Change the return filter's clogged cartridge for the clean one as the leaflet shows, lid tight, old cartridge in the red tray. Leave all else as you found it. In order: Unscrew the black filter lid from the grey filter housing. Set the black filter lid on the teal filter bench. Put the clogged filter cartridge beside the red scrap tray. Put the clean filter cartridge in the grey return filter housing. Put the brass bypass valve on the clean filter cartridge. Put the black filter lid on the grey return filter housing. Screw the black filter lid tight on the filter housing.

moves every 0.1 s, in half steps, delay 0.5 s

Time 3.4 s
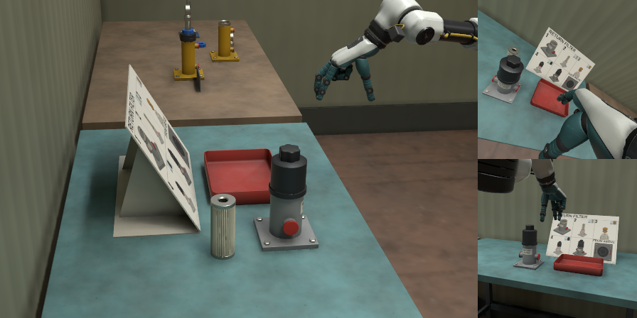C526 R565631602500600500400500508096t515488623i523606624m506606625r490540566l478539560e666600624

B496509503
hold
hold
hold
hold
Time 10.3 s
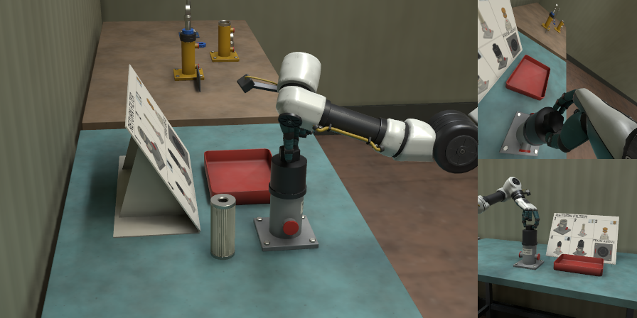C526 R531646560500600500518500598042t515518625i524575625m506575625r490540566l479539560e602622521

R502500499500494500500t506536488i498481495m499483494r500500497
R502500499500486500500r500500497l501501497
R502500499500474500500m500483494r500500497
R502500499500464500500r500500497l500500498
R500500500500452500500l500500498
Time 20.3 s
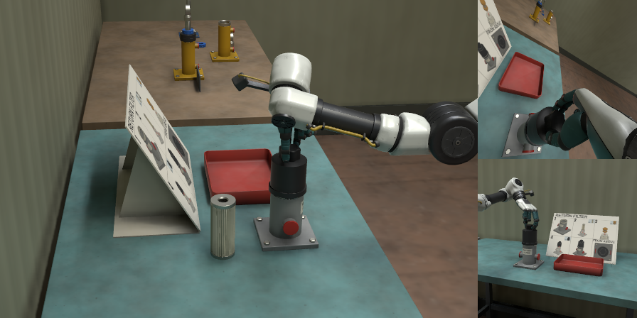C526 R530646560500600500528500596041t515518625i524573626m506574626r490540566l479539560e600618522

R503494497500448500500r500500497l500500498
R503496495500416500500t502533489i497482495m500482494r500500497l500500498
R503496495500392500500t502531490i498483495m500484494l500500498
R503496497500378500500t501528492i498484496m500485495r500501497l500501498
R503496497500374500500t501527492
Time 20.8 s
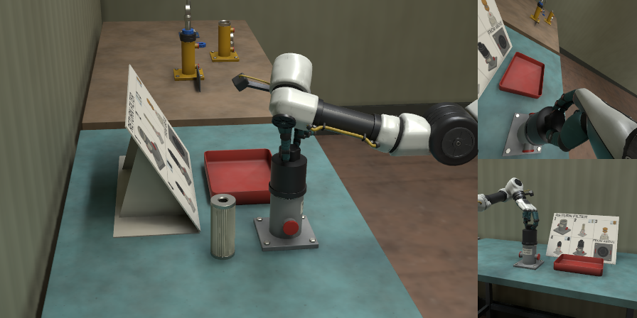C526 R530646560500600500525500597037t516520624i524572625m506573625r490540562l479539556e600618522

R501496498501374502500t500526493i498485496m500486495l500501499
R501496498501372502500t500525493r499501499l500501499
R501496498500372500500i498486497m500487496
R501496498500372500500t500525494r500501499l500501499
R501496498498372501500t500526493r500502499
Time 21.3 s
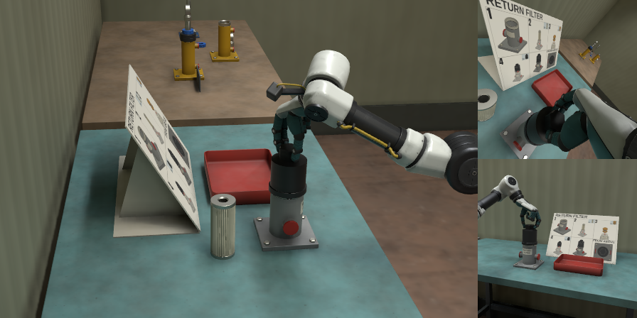C526 R530646560501600499450501587038t517520624i524572626m506573626r490541558l479540552e610634523

R501496498498374501500t501528493
R502496499498376501500
R502496499498378501500
R502494499498388501500
R500496500498398499500t499527493
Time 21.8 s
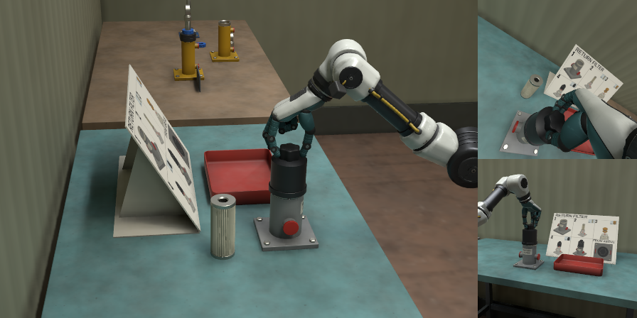C526 R530646560501600501400501500038t516519624i524571626m506572625r490542556l478542551e619639541

R500496500498410499500
R502496499498422501500
R501496498498442501500t499517497i499491498m500492498
R501494498500468500500t500503500i500498500m500499500
R501496498500492500500t500498500i500502500m500502500
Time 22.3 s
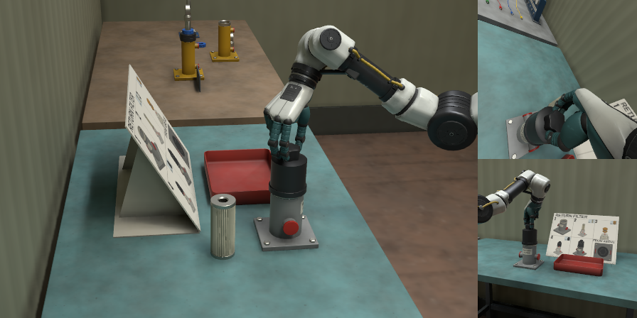C526 R530646560500600501444501417038t517519625i524572626m506572625r490543556l478542551e612625555

R502496499500508500500t499497500i500504500m500504500
R502496499500524500500t498493500i499508500m500508500r500499501l500499501
R504496499500546500500t498492500i499510500m500508500r500499502
R505496496500566500500t498496500i500506500r500498506l500499504
R505496496500586500500t498500499i500502499r500499504l501499503
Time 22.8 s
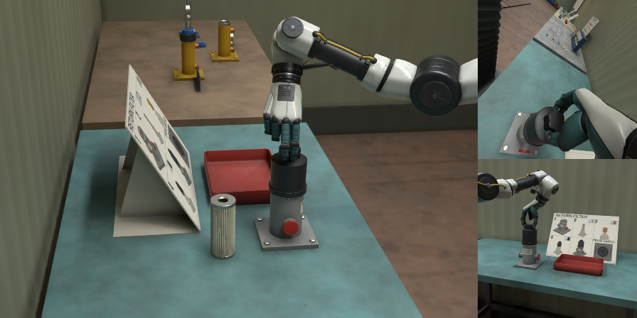C526 R530646560500600500489500401040t518518625i524573626m506573626r490543556l478542551e600606552

R503496497500600500500r500499507l501499506
R503496497500612500500i500499500
R501496496501620502500r500499503l500499504
R500496494501624502500r500500501l500500502
R501496496501626502500r500500501
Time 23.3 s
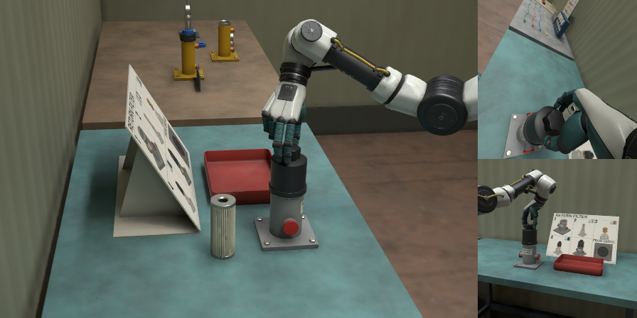C526 R530646560500600500457500410057t516510625i524583626m506582626r490541560l478540553e606617555

R501496496500626500500
R501498498502626499500
R501498498501624498500
R501496498501624498500
R501496498501626498500
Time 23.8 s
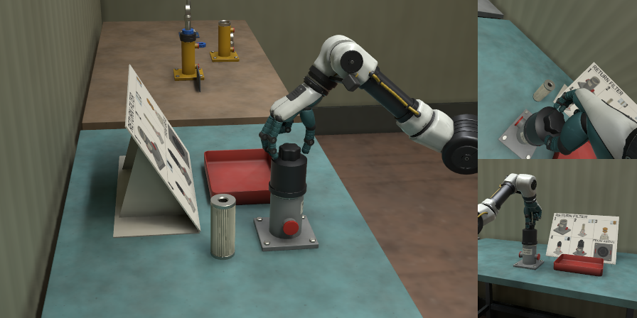C526 R530646560500600500401500483056t515511624i524582626m506582626r490540565l478539559e619636550

R501496498501626498500
R501496496503620497500
R501494496503618497500
R503494497502596499500t500512501i500488500m500488500
R504494499502560499500
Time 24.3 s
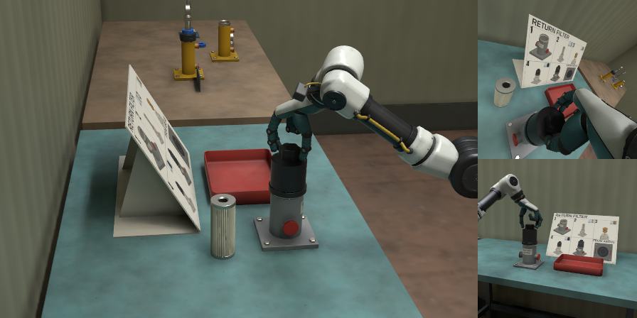C526 R530646560500600499436501577056t515511624i524582626m506582626r490540566l478539560e615638528

R506496498500526500500t500511500i500492499m500489499
Rt500504499m500497498
R503496497500502500500t502518495i499491497m499491496r500500497l501500498
Rt503531490i498484496m499485494
Rt503534489i498483496m499483494r500500497l501500497
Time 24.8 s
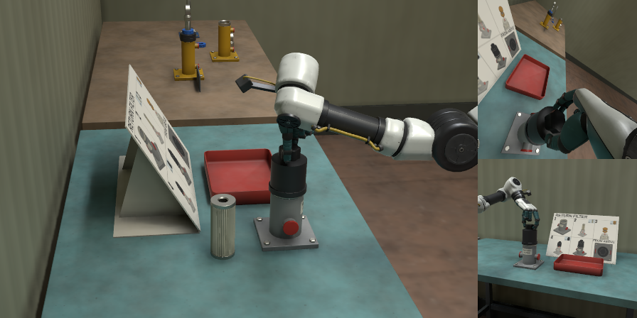C526 R530646560500600500516500599050t515514624i524579626m506579626r490540566l478539560e602621521

R503494497500496500500t503534488i497481495m500482494r500500497
R503494497500476500500t503534489m500481494r500500497l500500498
R503494497500452500500r500500497l500500498
R503494497500418500500m499482494r500500497l500500498
R503496497500392500500t501533489i498482496m499483494l500501498
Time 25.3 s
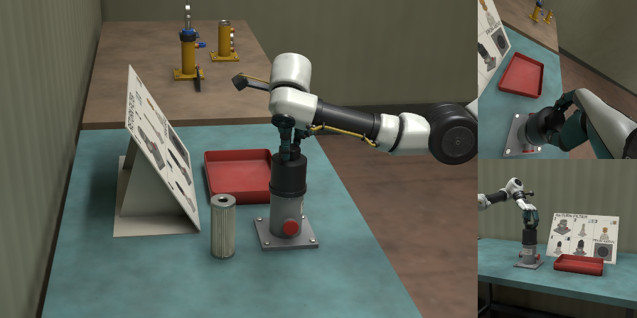C526 R530646560500600500528500596038t516521624i524573625m506574625r490540564l479539558e600618522

R503496497500378500500t501531490i498483496r500501497l500501498
R503496497500374500500t501530490m500484495l500501498
R503496497500374500500t500530491l500501498
R502496499501374502500t500529491i498484496m500485495r499501499
R502496499501374502500l500501499
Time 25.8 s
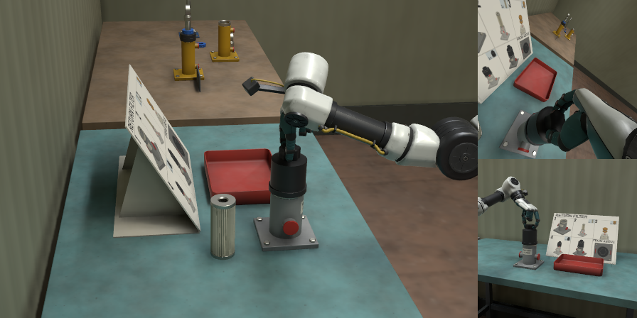C526 R530646560500600499490501600037t516521624i524572625m506573625r490540559l479540554e604626521

R502496499500374500500
R502494499498374501500t500528492i499485497m500486496r500502499
R502494499498374499500
R500496500498374499500t499528492
R499496498498376501500t499527492i498486497
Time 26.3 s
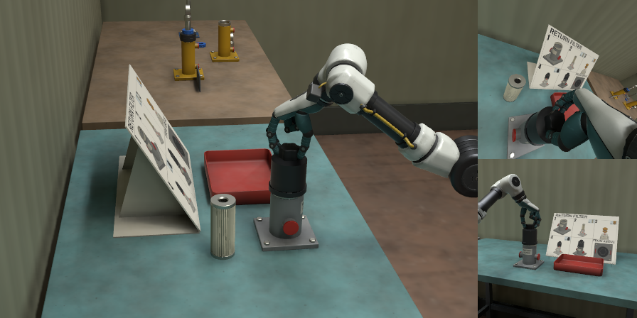C526 R530646560500600500410500543038t516520624i524572625m506573625r490541557l478541551e616639531

R500494500498386501500
R500496500498398501500t499526493i498488497m500488496
R500496500498410499500
R500496500498422499500t498526493
R499494498500440500500t498517496i499492498m500492498
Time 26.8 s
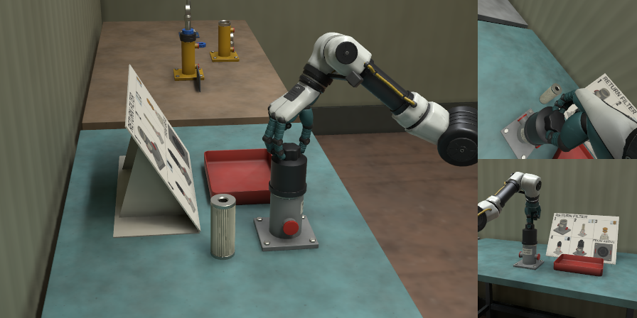C526 R530646560501600501417501444038t516519624i524571625m506573625r490543556l478542551e617633553

R499494498500466500500t499504500i500498500m500498500
R499494498500490500500t500498500i500501500m500501500
R501496498500508500500t499497500i500503500m500503500
R501496498500524500500t498494500i499506500m500506500r500499501l500500501
R503496497500544500500t498492500i499510500m500509500r500498504l500498504
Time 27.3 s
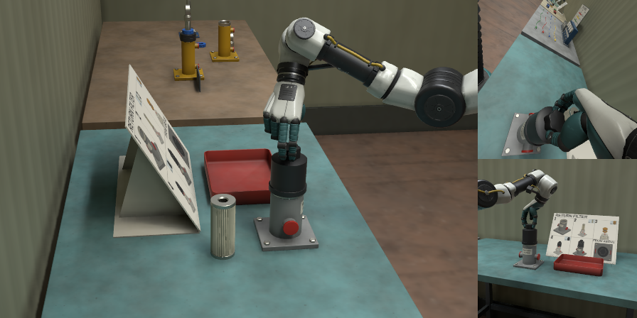C526 R531646560500600500480500402038t517520624i524572625m506573625r490543556l478542551e604613554

R506496498500564500500t499495500i499507500m500506500r500499503l500499503
R505496496500584500500t499499500i500503500r500498506l501498505
R505496496500600500500r500500504l500500503
R503496495500612500500i500499500r500500504l500500503
R501496496500618500500r500500502l500500502
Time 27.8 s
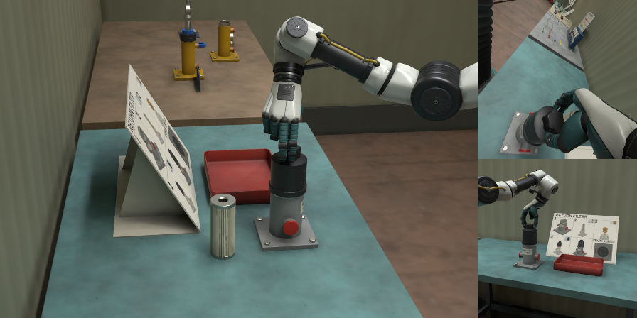C526 R530645560500600500480500402049t516514625i524577626m506578626r490543556l478542551e602609553

R501496496500624500500r500500502
R501496496501624502500l501500501
R501498496501624502500r500500502l501500501
R501498498500624500500r500499501
R501496498502626499500r500499501l500499501
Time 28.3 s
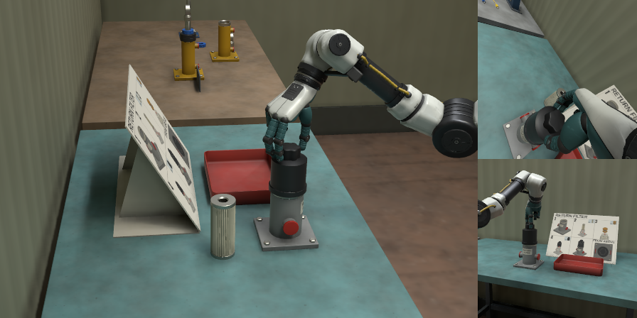C526 R530645560501600500417501444056t515511625i524582626m506582626r490541563l478540557e615629555

R501496498501626498500
R501496496501624498500
R501496498501626498500
R501496498503622497500
R501494498503618497500
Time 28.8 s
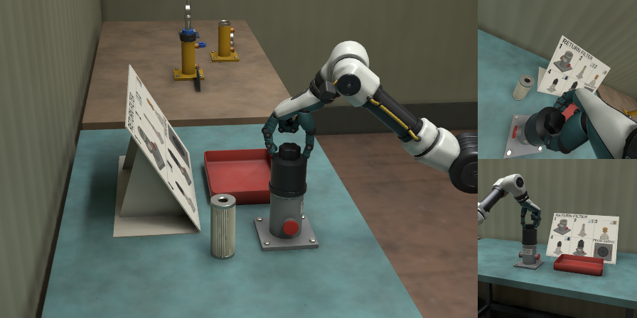C526 R530646560499600499409500542056t515511625i524582626m506582626r490541566l479540559e618640537

R503494497501598498500t500510500i500489500m500489500
R503492497502564499500t500512500i500488500m500487500
R503494497500530500500t500511500i500489500m500488500
R503496497500510500500t500503499i499497499m500497498
Rt502517496i498492498m499491496r500500498l501500498
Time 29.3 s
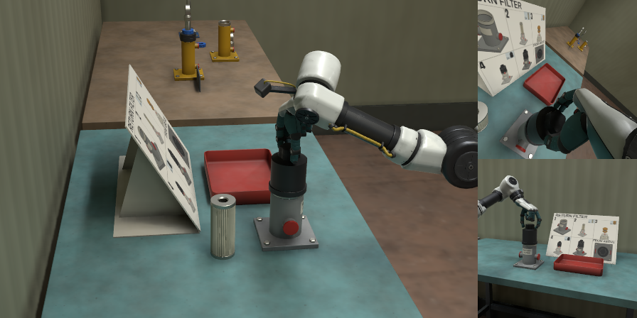C526 R530646560500600499489501599056t515511625i524582626m506582626r490540566l478539560e608630522

Rt503530491i498486496m499486494r500500497
Rt503534489i498483495m499484494r500500497l501501497
R503494497500496500500t503535489i498480495m500481494r500500497
R503494497500478500500r500500497l501500498
R503494497500454500500t503534488r500500497l500500498
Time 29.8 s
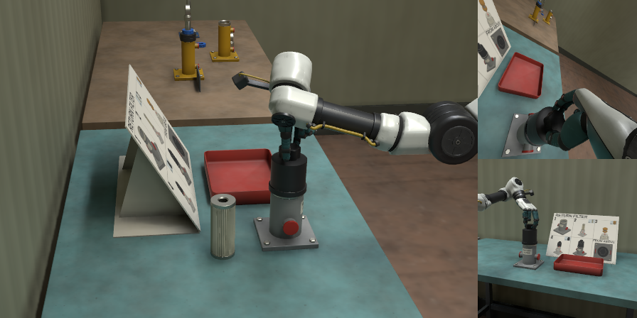C526 R530645560500600500528500596040t515518625i524573626m507574626r490540566l478539560e600618522

R503496495500422500500t503533489i498482495m499482494r500500497l500500498
R501496496500396500500t502531490i498483495m499484494l500500498
R501496498500380500500t502529491i497483496m500484495r500501497l500501498
R501496498500374500500t502527492i497484496m500485495l500501498
R503496497501374502500i498485496l500501498
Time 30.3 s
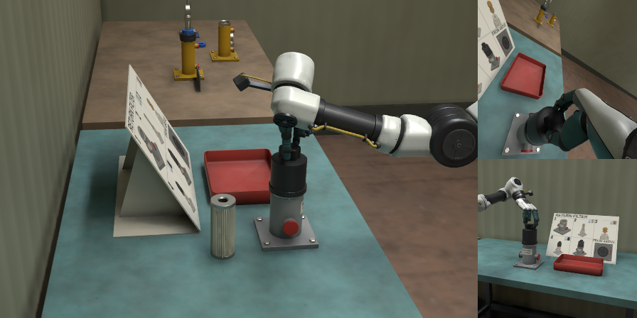C526 R530646560500600500520500598038t515520624i524572626m506573625r490540561l479540556e601619521

R501494498501374502500t502527492r500501499
R501494498500374500500m500486496l500501499
R501494498500374500500t501527493r499501499
R501494498498374501500
R501496498498374501500
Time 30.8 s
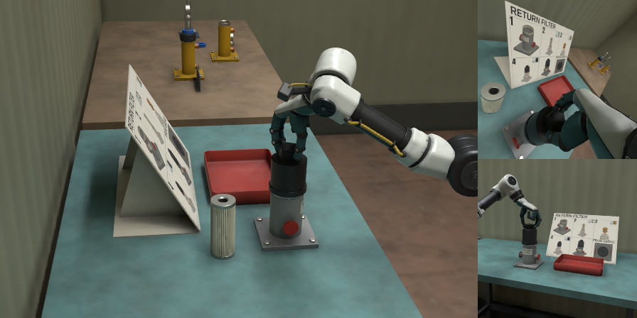C526 R530646560501600500444501583038t516520624i524573625m506573625r490541558l479541553e612636524

R502496499498376501500t502528492i498486497r500501499
R502494499498378501500
R502494499498386499500
R500494500498396499500t501530491r500501500
R500496500500408500500
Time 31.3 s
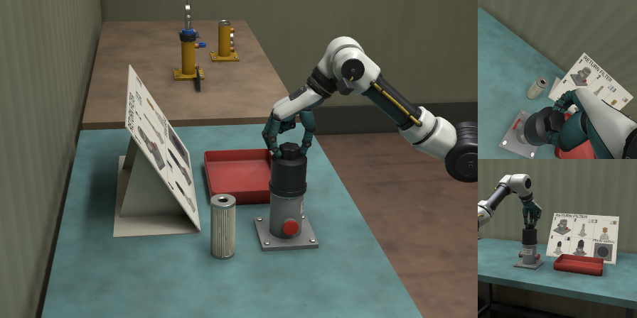C526 R530645560500600501400500494038t515519624i524572625m506572625r490542556l478542551e619638545

R501496498500422500500t499529492
R501494498500438500500t499519496i498490498m500491498
R501494498499464498500t499504500i499497500m500498500
R501494498499490498500t500498500i500501500m500501500
R502496499502508499500t499497500i500503500m500504500
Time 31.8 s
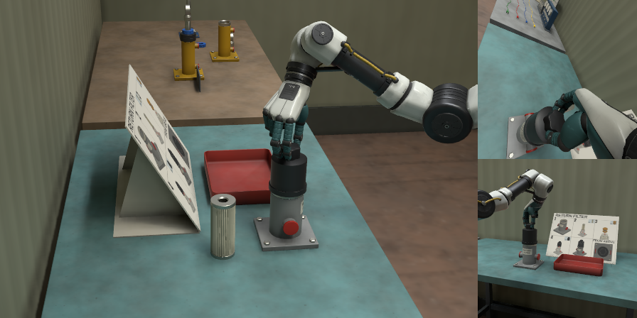C526 R530645560500600500456500410038t517519624i525572625m506572625r490543556l478542551e610622555

R504496499502524499500t498495499i500507499m500507499r500499501l500500501
R506496498500544500500t497492499i499510499m500509499r500498503l500498504
R506498498499564498500t498495500i499507500m500506500r500497504l500499503
R506498498500584500500t498499500i500502500r500499506l501498505
R503496497500600500500i500499500l501500503
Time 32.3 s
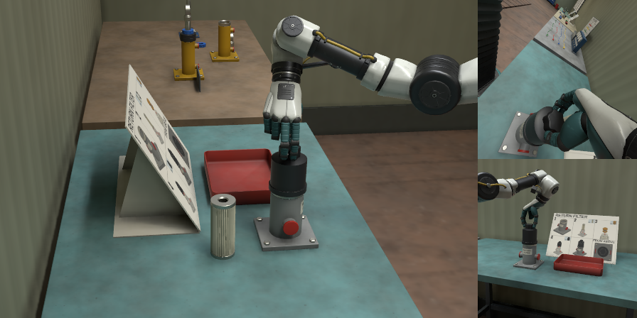C526 R530645560500600500488500401042t519517625i525574626m506573626r490543556l478542551e600605552

R503496495500612500500r500500502l500500503
R501496496500618500500r500500502l500500502
R500496494500622500500r500500502
R501496496501624502500r500500502
R501496498501626502500r500500502l501500501
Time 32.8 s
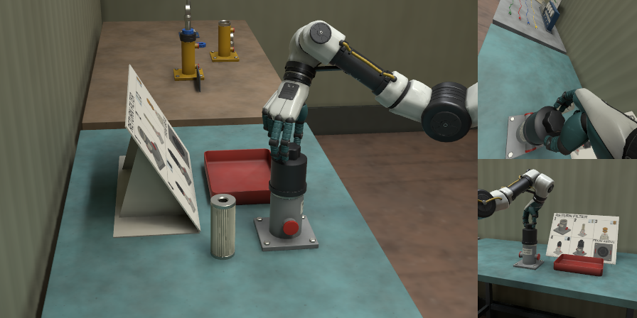C526 R530645560500600500451500413057t516510624i524583625m506582625r490540561l478540555e609621555

R503498497502626499500
R501496498501626498500
R501496496501624498500
R501496498502624499500l500499500
R501496498501624498500
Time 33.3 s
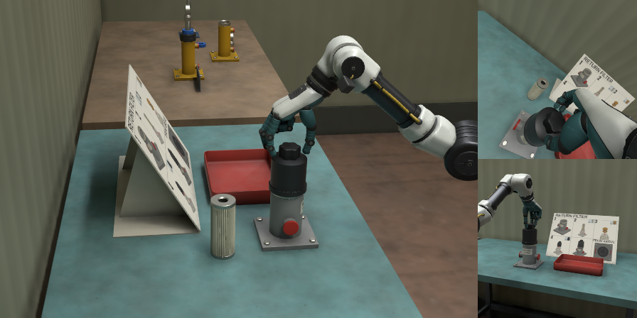C526 R530645560500600499400500502056t515511624i524582625m506582626r490541565l478540559e619638546

R501496498501622498500
R501494498503620497500
R503494497503600497500t500511500i500489500m500489500
R503494497502564499500t500512500i500488500m500488500
R503496497500530500500t500511500i500489500m500488499
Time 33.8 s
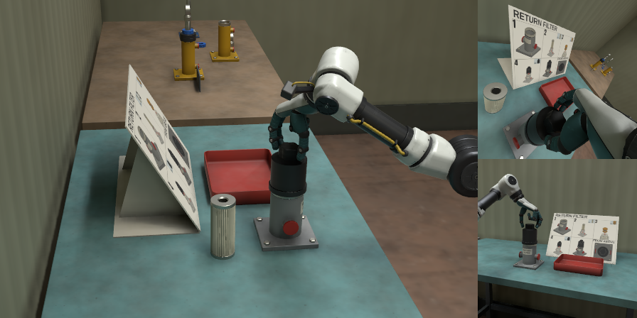C526 R530645560499600499451501587056t515511624i524582625m506582626r490541566l479539559e613636525

Rt500505499i499499499m500497498r500500499
Rt502518496i498493498m500492496r500500497l500501498
Rt503531490i498487496m499486494l501500497
Rt503532490i498485497m499484495r500500497l501501497
R503494497500498500500t503533489i498482496m500481494r500500497l501501498
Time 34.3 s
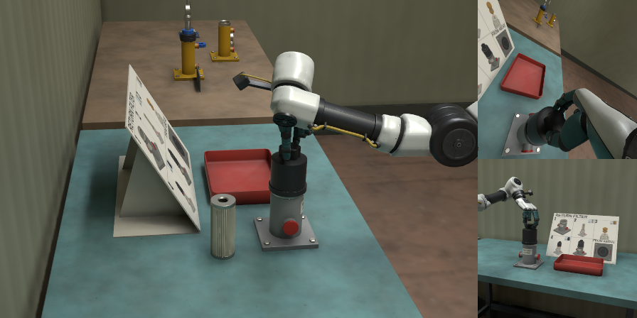C526 R530645560500600500526500597040t515519624i524574626m506575626r490541566l479539559e600619521

R504494499500480500500i498481496r500500497l500500498
R504494499500458500500r500500497l500500498
R503494497500428500500r500500497l500500498
R501494498500404500500i498483495m499483494l500501498
R503494497501390502500t502531490i498484496m499484495r500501498l500501498
